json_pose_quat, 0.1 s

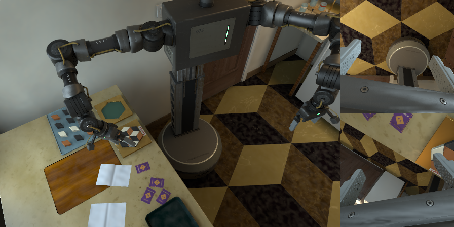R 358 -509 170, 21 53 -82, -64 -56 -52, 110. L 571 272 206, 0 0 -100, 0 -100 0, 110. Base. Camera 947 -482 1108, -57 19 -80, 34 94 -2
{"right": {"position": [0.358, -0.509, 0.170], "rotation": [0.297, -0.884, 0.361, 0.001], "gripper": 0.110}, "left": {"position": [0.571, 0.272, 0.206], "rotation": [0.000, 1.000, 0.000, 0.000], "gripper": 0.110}, "base": [0.000, 0.000, 0.000]}

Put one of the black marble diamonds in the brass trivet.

{"right": {"position": [0.289, -0.596, 0.153], "rotation": [0.205, -0.831, 0.517, 0.016]}, "left": {"position": [0.571, 0.272, 0.205]}}
